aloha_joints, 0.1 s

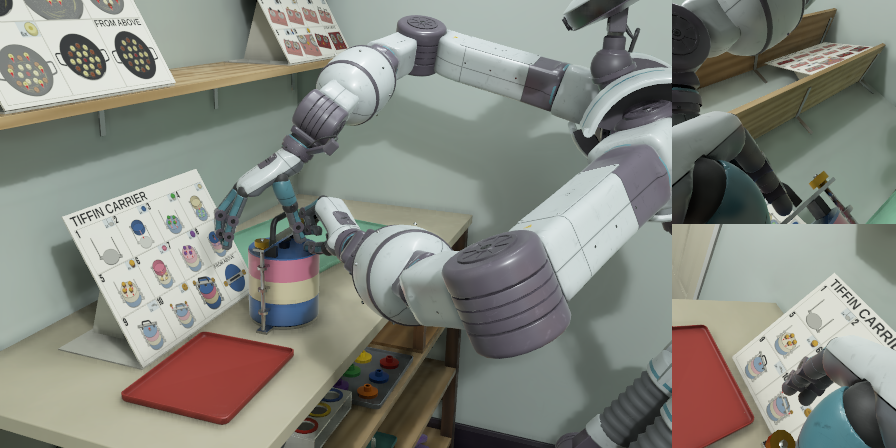R joints 131 18 -109 100 68 -54 66, 734 156 199, 0 1 -100, 89 46 0, 119, tips 22 -13 152, 33 127 154, 9 128 154. L joints 91 65 -92 126 -60 -25 120, 664 78 180, 66 -51 -55, -32 48 -82, 3, tips 21 -41 153, 24 -75 155, 9 -54 93. Torso joints 457. Base. Camera 280 1416 635, 23 -93 -29, -97 -24 1
[1.592, 1.139, -1.604, 2.206, -1.042, -0.441, 2.094, 0.03, 0.021, -0.041, 0.153, 0.024, -0.075, 0.155, 0.009, -0.054, 0.093, 2.283, 0.317, -1.898, 1.748, 1.179, -0.935, 1.160, 1.00, 0.022, -0.013, 0.152, 0.033, 0.127, 0.154, 0.009, 0.128, 0.154, 0.457, 0.000, 0.000, 0.000]

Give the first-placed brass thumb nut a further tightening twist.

[1.582, 1.134, -1.604, 2.198, -1.056, -0.441, 2.105, 0.16, 0.022, -0.026, 0.156, 0.023, -0.075, 0.155, 0.008, -0.054, 0.093, 2.284, 0.308, -1.899, 1.734, 1.191, -0.942, 1.146, 0.92, 0.022, -0.006, 0.153, 0.033, 0.120, 0.154, 0.009, 0.122, 0.154, 0.457, 0.000, 0.000, 0.000]
